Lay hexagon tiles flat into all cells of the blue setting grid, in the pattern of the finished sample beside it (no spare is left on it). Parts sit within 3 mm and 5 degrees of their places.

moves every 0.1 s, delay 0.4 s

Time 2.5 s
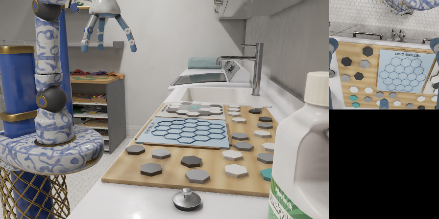C515 R454503462499600500557500582142t500418647i571541647m429541647e394468509

hold
R500497500
R500491500e500491500
R500484500e499482500
R500477500e500478500
R500473500e502479499
R500475500e502479499
R500478500e500479500
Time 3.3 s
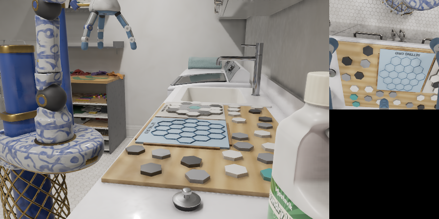C515 R454499462499600500557500582142t500418647i571541647m429541647e394464509

R500480500e500479500
R500481500e500480500
R500482500e499480500
R500486500e497480501
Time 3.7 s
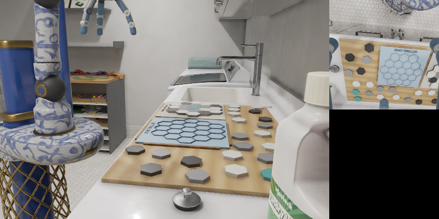C515 R454488462499600500557500582142t500418647i571541647m429541647e394455509

Re498488501
hold
hold
hold
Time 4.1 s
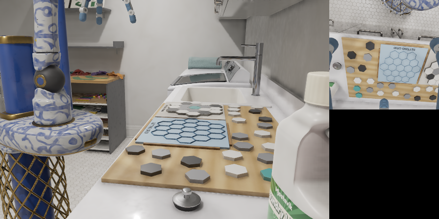C515 R454480462499600500557500582142t500418647i571541647m429541647e394446509

hold
R499503502500502500500t500503500i497499500m503498500
R499507505500505500500t500509500i493496500m507496500
R498513510500506500500t500512500i490494500m510494500
R498518515500507500500t500510500i491494500m509495500
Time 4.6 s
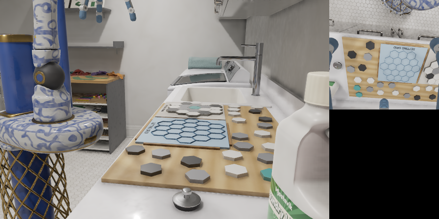C515 R454480462499600500557500582142t500418647i571541647m429541647e394445509

R498523518500508500500t500507500i491495500m509495500
R498526520500508500500t500506500i491495500m509495500
R498527521500507499500t500505500i491495500m509495500
R497527521501507499500t500506500i491495500m509495500
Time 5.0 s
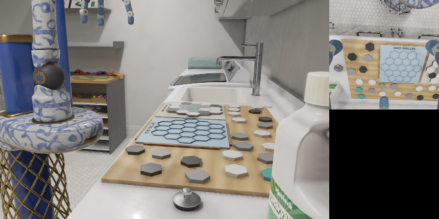C515 R454485465499600500562501578127t500429647i562536647m438536647e389445511

R497527521501508500500t500507500i492496500m508496500
R498527521500508500500t500508500i497498500m503498500
R498526520500507500500t500508500i497498500m503498500
R497527520501507500500t500499500i496497500m504497500
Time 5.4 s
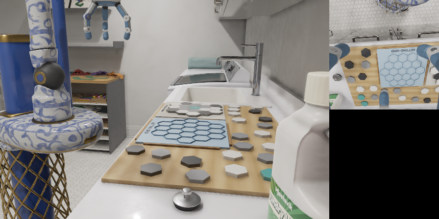C515 R453496474500600499571501570106t500436647i551530647m449530647e381445514

R498527520501507500500t500506500i485491498m515491498
R498528521500508500500t500501500i500500499m500500499
R498527521500508499500t500506499i497499499m503499499
R497526521501507499500t500500499i507504501m493504501
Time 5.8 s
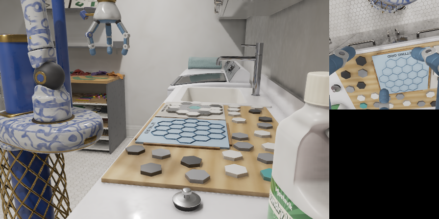C515 R452508483500600500579501562091t500446647i546527647m454527647e376446515

R497524519501507500500
R498521516500507500500t500499500
R499515512500506500500i502501500m498501500
R499509507501505500500
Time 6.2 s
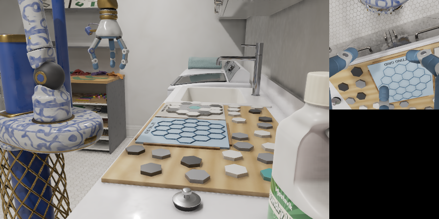C515 R451521492500600500585500552080t500449647i540523646m460523646e373446517

R500504503
hold
hold
hold
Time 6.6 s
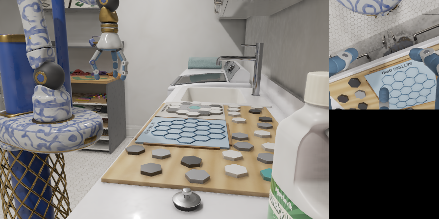C515 R450529499500600500590500544087t500448646i545526647m455526647e373446517

B502498503
B508492511
B518484523
R500500498500500500500 B527477535
B534471544
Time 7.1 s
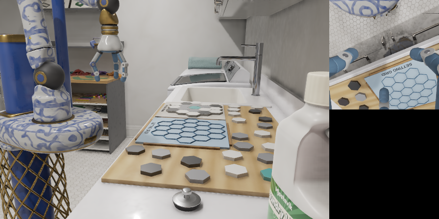C515 R450529499500600500591500542088t500448646i545526647m455526647e373446517

B540466552
B545462558
B547461560
B547461560
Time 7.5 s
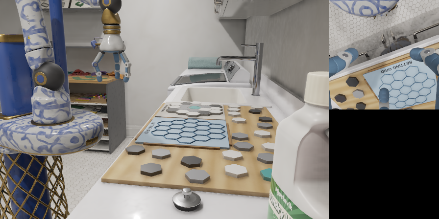C515 R454529494500600500587500549088t500448646i545526647m455526647e377446503

B545463557
B540467552
B533472544
B526478534
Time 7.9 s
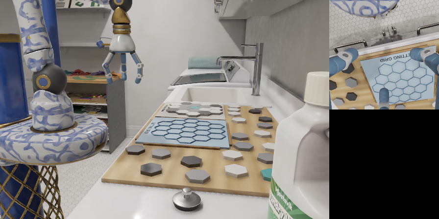C515 R466529484500600500577500564088t500448646i545526647m455526647e388446479

B517485522
B508493510
hold
hold
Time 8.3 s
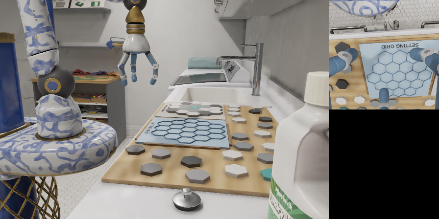C515 R477529477500600500567500575088t500448646i545526647m455526647e400446463

hold
hold
R503503496500501500500t500505500i496498500m504498500
R506506491t500510500i492495500m508495500
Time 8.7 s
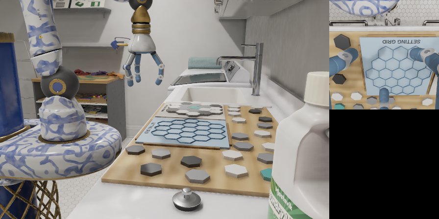C515 R479529476500600500565500576088t500448646i545526647m455526647e401446461

R512512482500502500500t500512500i490494500m510494500
R517517474500502500500t500512500i490494500m510494500
R522521467500502500500t500507500
R524523464499502499500t500506499i492495498m508495498
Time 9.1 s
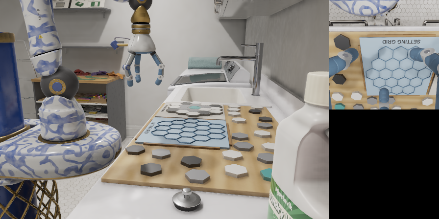C515 R480530475500600500565500576084t500451646i543525647m457525647e403446461

R524524463499503499500t500501500i498499500m502499500
R524524463t500502500i497498499m503498499
R525525462499502499500t500510497i488493496m512493496
R525524462499502499500t500501500i499499500m501499500
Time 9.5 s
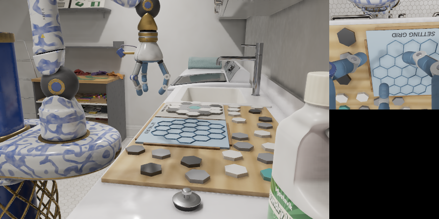C515 R487538463499600501567500574059t500464646i533519647m467519647e413445462

R524524462499503499500t500504499i495497499m505497499
R525524463t500496502i505503502m495503502
R525524463499502499500
R524524464499502499500
